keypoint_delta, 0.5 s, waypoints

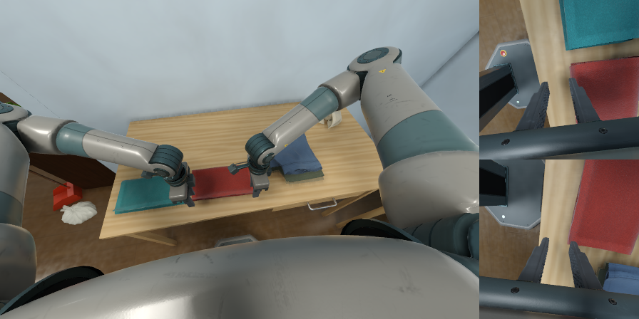R 62 621 248, 1 100 -7, -16 7 99, 37. L -192 622 209, 1 100 -7, -15 7 99, 37. Base. Head -9 57. Camera 1525, 0 84 54, 100 0 0

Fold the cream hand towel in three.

R610456566502502500499499516 L472454555497499518499504502 B500500500
